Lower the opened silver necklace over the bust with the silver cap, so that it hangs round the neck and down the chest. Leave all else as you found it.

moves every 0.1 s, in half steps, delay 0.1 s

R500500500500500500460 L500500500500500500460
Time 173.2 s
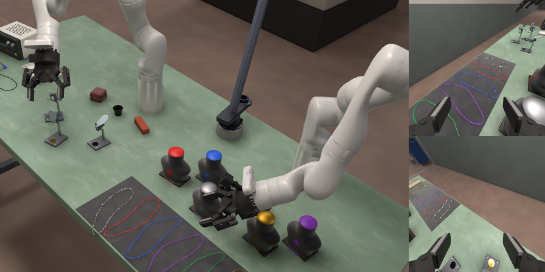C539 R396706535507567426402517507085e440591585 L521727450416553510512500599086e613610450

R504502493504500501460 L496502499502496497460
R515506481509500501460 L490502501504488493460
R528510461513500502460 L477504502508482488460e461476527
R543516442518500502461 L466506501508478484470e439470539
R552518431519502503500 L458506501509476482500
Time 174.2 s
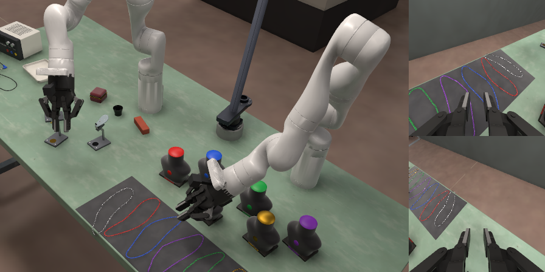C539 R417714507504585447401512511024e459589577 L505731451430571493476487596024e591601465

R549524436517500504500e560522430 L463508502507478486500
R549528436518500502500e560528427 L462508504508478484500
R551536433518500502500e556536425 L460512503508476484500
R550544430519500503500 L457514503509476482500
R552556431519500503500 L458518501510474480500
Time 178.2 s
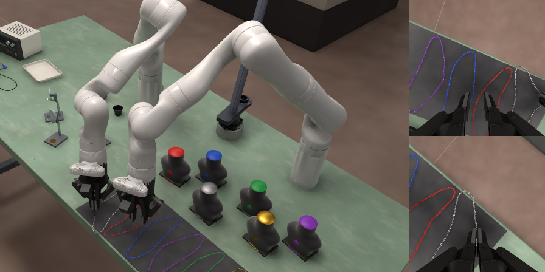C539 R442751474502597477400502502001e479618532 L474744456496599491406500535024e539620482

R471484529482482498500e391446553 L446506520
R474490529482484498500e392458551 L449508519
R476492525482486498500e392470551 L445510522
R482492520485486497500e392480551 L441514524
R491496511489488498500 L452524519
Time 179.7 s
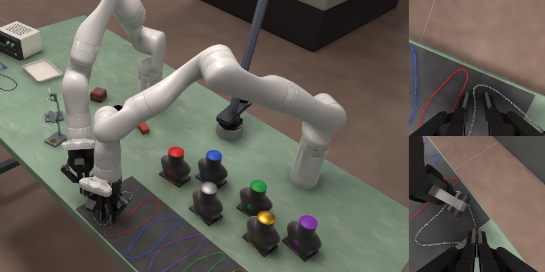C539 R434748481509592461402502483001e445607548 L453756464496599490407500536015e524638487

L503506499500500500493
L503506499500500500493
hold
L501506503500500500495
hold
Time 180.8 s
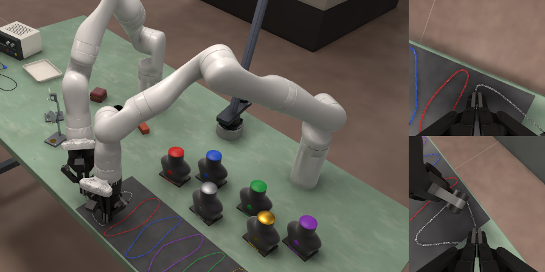C539 R434748482509592461402503483001e446607549 L453756464496599490406500535002e524638487

R504476501 L505480503
R507466500 L506464499499500502500
R508454503 L508448498494506506500
R507444504497498501500 L516440498488514511500
R510434507496496499500 L516424501486518515500
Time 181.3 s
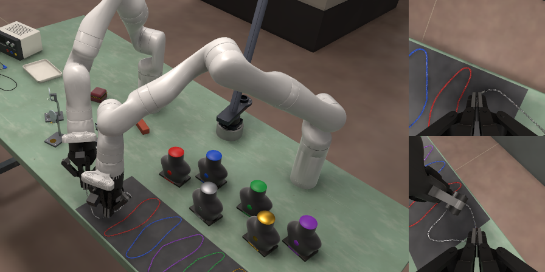C539 R436738482509591460402502483001e452601555 L456747464493599487408498539002e530627489

R512424508496496499500 L519414500486520515500
R514414507496496499500 L524408499487522513500
R519412508497496498500 L529404500487524513500
R526412508498496499500 L535402501486524510500
R538416508497496501500 L540408505487524508500
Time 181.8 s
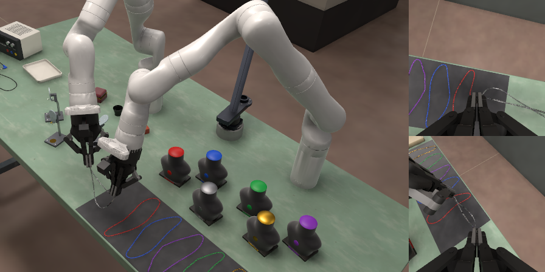C539 R440716484511589456402502479001e461591572 L462722464476594477419493558001e551605496

R551422510497496501500 L551418507488524507500
R562432512498496499500 L563426506490522505500
R574446510498496499500 L577438507492522505500
R582458513497496501500 L584452510493524503500
R588472515497494501500 L587466509494524501500
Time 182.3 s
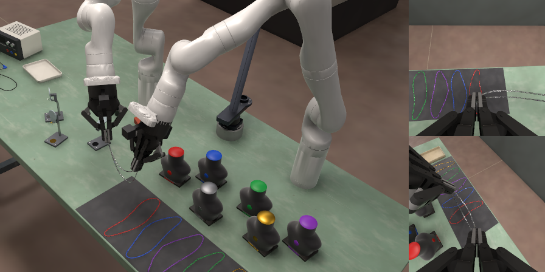C539 R457697487513588454403502475001e469585589 L480701466464590474435496576001e578590502

R587480514497496501500 L586474511494522501500
R579488511498496499500 L578482508496520499500e583480516
R566490509 L565488507497518498500e568486513
R560496511500498500500 L561492506498514499500
R557496508497496501500 L553494506500512500500
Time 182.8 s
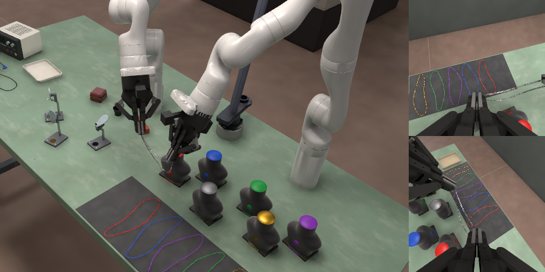C539 R478693491515587453404501472001e472584597 L501696468459588477451500587001e600584508

R548496507 L547494505501512498500
R543498507498498499500 L544494505499512497500
R543496507 L544494502498512499500
R545498508500498500500 L544494502499512497500
R545496508 L543494504501510498500
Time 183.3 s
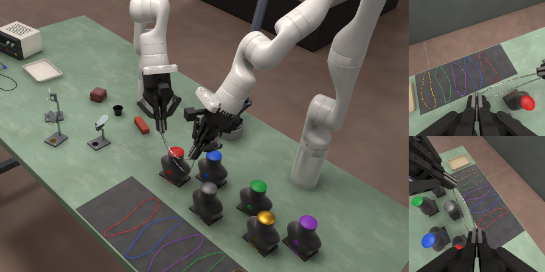C539 R492692493516586452405501470001e473584599 L515694470458588480461502592001e609583517

R543498507498498499500 L543496504501510498500
R544498505 L543498504501512498500
R545500508500498500500 L544496502500512500500
R549500508499496502500 L549498506499512497500e524502533
R555502507 L555498507499514497500e527504527
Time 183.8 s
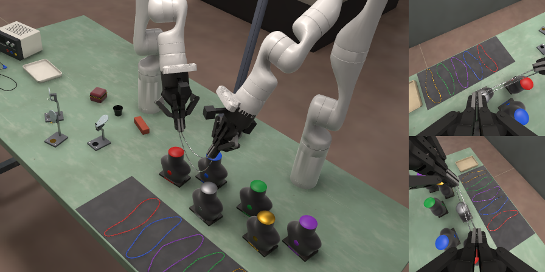C539 R504691495517586452405501468001e474584600 L527693471456589485471502596001e616583528

R559502508498498499500 L558500507501516498500e529504526
R558502509498498499500 L559500505501514498500e524504525
R556504510 L556500506502514497500
R549504508500498500500 L547500505501512498500
R537502505 L538502504501510498500
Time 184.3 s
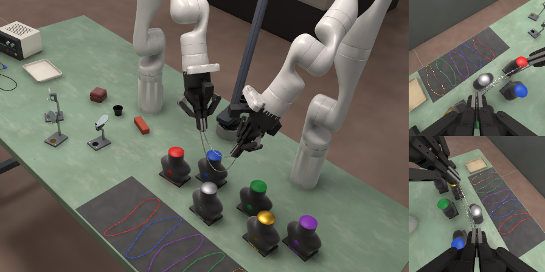C539 R520692497518586451406500466001e477584598 L543692473456589491485502599001e622585535

R525502502498498499500 L525502502501506498500
R515502503 L513500502501504498500
L507502500
hold
hold
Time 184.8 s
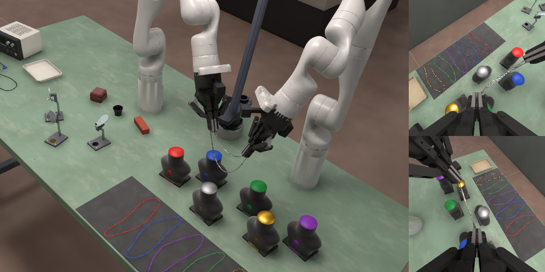C539 R525693498519585451406501465001e478584597 L548693474456590494490502599001e623585536

hold
hold
hold
R501500498
hold
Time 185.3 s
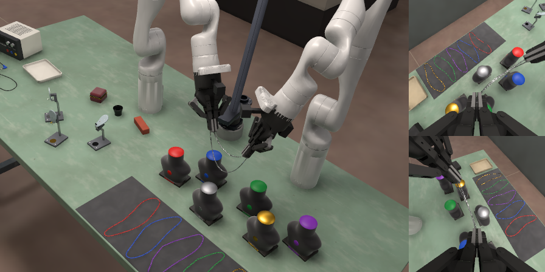C539 R525693498519585451406501465001e478584597 L548693473456590494490502599001e623585536

R500500500
hold
hold
hold
hold
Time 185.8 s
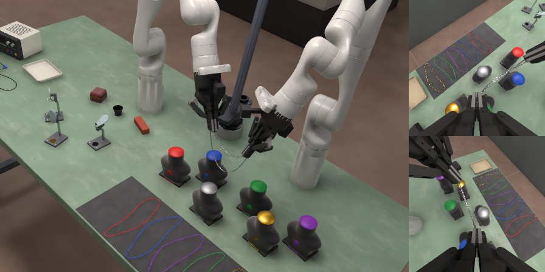C539 R525693498519585451406501465001e478584597 L548693473456590494490502599001e623585536

hold
hold
hold
hold
hold
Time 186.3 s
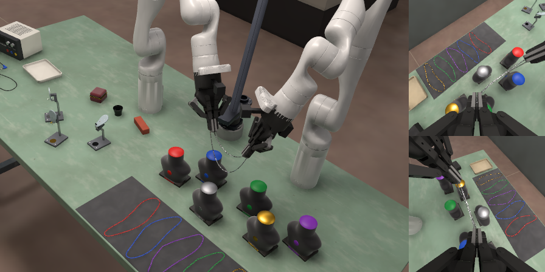C539 R525693498519585451406501465001e478584597 L548693473456590494490502599001e623585536

hold
hold
hold
hold
hold
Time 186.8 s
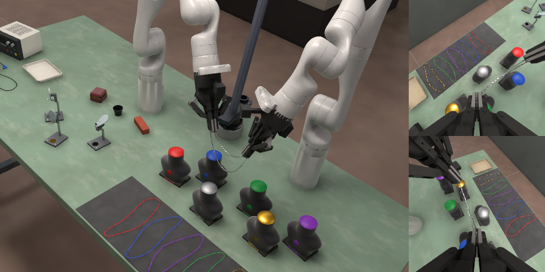C539 R525693498519585451406501465001e478584597 L548693473456590494490502599001e623585536

hold
R500510500 L500510500499504502500
R498522499499498502500 L500522500499506502500
R497536501499496502500 L497536501502510501500
R496544499500494500500e515504481 L496544499502514501500
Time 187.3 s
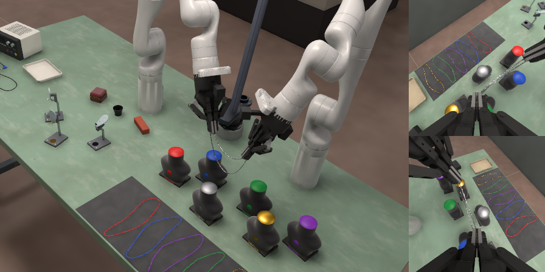C539 R525696498519585451407500464001e479585595 L547696474456589495493502600001e620584532

R494548498501494498500 L496548499502516504500
R490546493498494499500 L490544493502516504500
R483544489498494499500 L486544488501516503500
R479542484498494499500 L482540484501518503500
R471530474498494499500 L471530474502518504500
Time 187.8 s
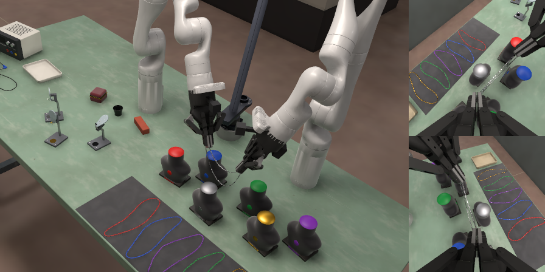C539 R522709496522585452409500459001e481587585 L544709472454589504509501600001e608583516

R463518466499494497500 L462520463502518504500
R456518457499492497500 L454520460502520504500
R455524449498490499500 L448524459502524504500
R458534447498492499500 L446534462502526504500
R469544449499492497500 L446546472503524507500
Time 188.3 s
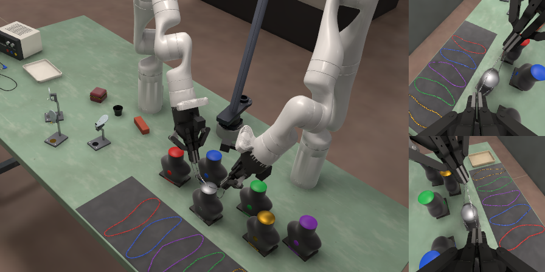C539 R511716485526584452412500453001e468591569 L532716461453587515530499595001e592588493

R477556451499490497500 L450556482503524507500
R480562454498490499500 L455560485501524506500
R486566460498492499500 L461564486501526506500
R487566465498492499500 L464568489501526506500
R491566473498492499500 L473566494502522504500e456556433
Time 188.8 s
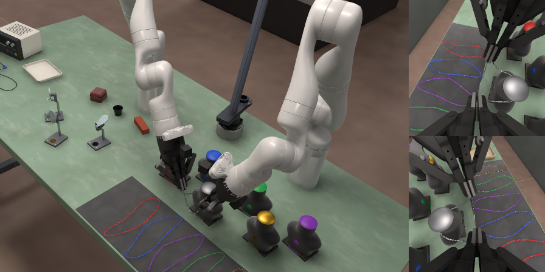C539 R505732472531583454416501445001e454605548 L520732456455584529553499585001e578602470

R498562484498492499500 L483560501502520504500e464550445
R505552496498494499500 L495552504501514503500e480540458
R507540504 L506542506e491526470
R509530508 L508528505e499514483
R504520505 L507518504e499508490
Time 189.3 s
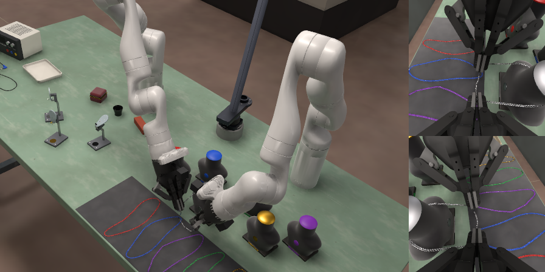C539 R506747470534583455419501441001e450615537 L517747457457583536564499577002e572612459

R501510503 L503510502e499504494
R500504500 L500504500
hold
hold
hold
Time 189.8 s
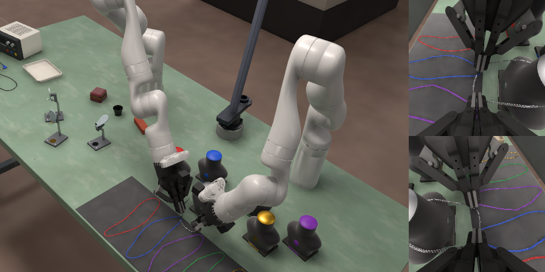C539 R506749470534583455419501441001e450616536 L518749458457583536563499577002e572612459

hold
hold
hold
hold
hold
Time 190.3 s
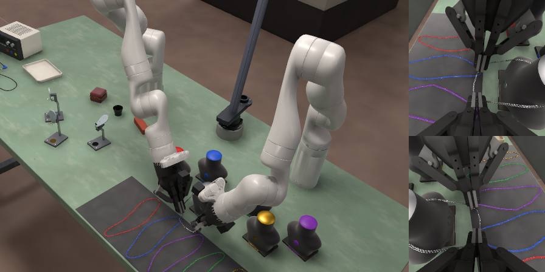C539 R506749470534583455419501441001e450616536 L518749458457583536563499577002e572612459

hold
hold
hold
hold
hold
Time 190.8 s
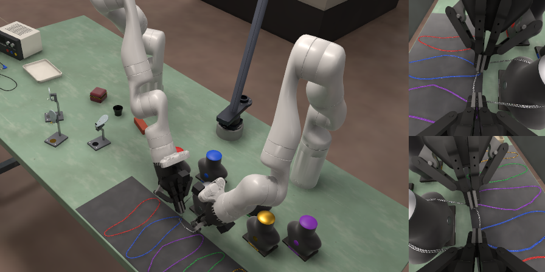C539 R506749470534583455419501441001e450616536 L518749458457583536563499577002e572612459

R500500500500500500517 L500500500500502500517
hold
hold
L499502502
R498498499 L497498498
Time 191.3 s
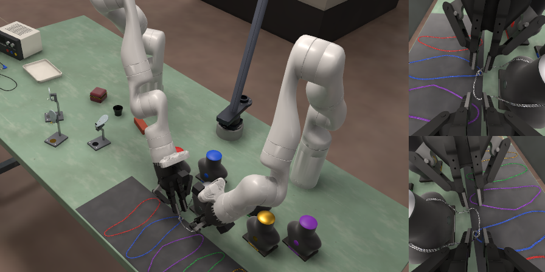C539 R506749470534583455419501441018e450616536 L518749458458583536564499577019e572613458

R492494495 L494494491
R480486487500502500500 L488486482500496500500
R468476479500504500500 L478478469498490499500
R454466475500506500540 L471464457498482499540
R445454474502510501540 L471452450498474496540
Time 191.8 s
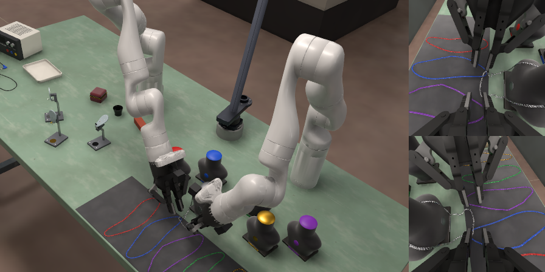C539 R500745467533583454418501443018e446613540 L514745452456583533559499580019e571611461

R445442481502512501540 L477444447496470495540
R451432492502512501540 L487434451496470495540
R456434502502510501540 L501432455499470494540
R465434506502510501524 L502432463498472496529e511466553
R473446509502508501500 L505446470498476496500
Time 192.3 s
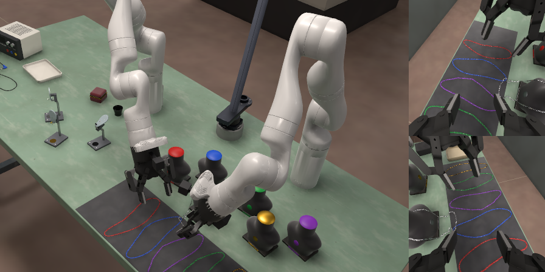C539 R487728464527584452412501452084e447602554 L510728439452586519534499594064e574601474

R482462505502506501500 L505464482498486499500
R491480503 L504482491498492499500
R497492501
L500498500
hold
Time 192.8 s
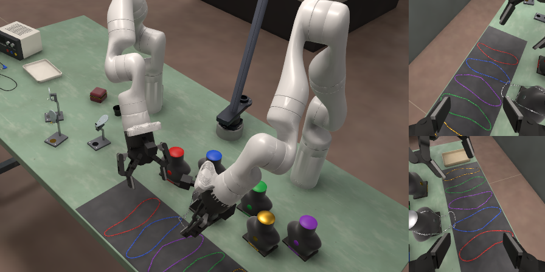C539 R483720465525584452411501455085e448599559 L511720435452587512524500597085e575599478

hold
hold
hold
hold
hold
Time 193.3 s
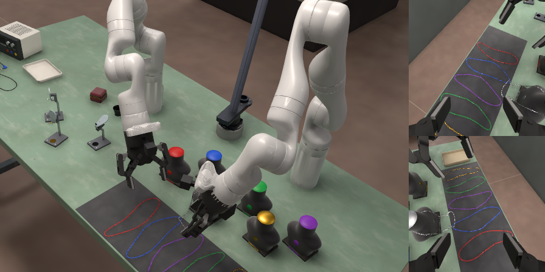C539 R483720465525584452411501455085e448599559 L511720435452587512524500597085e575599478

hold
hold
hold
hold
hold
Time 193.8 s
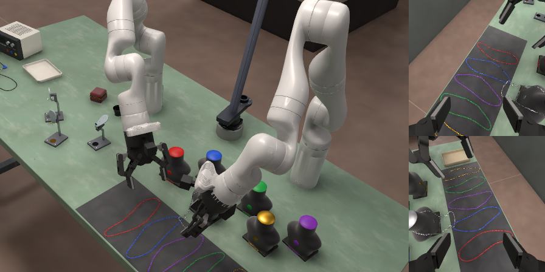C539 R483721465525584452411501455085e448599559 L511721435452587512524500597085e575599478

hold
hold
hold
hold
hold
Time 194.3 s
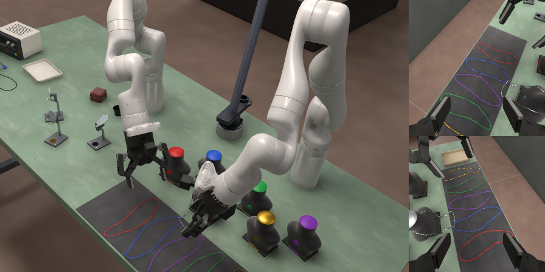C539 R483721465525584452411501455085e448599559 L511721435452587512524500597085e575599478

hold
hold
hold
hold
hold
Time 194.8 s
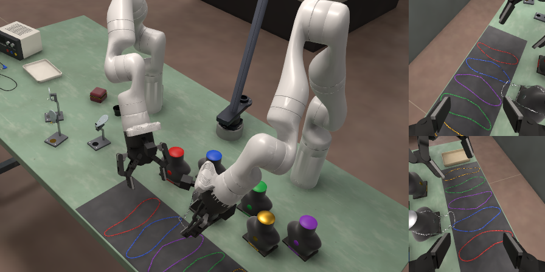C539 R483720465525584452411501455085e448599559 L511721435452587512524500597085e575599478

hold
hold
hold
hold
hold
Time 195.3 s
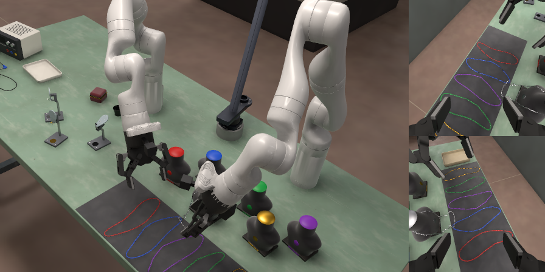C539 R483720465525584452411501455085e448599559 L511721435452587512524500597085e575599478

done
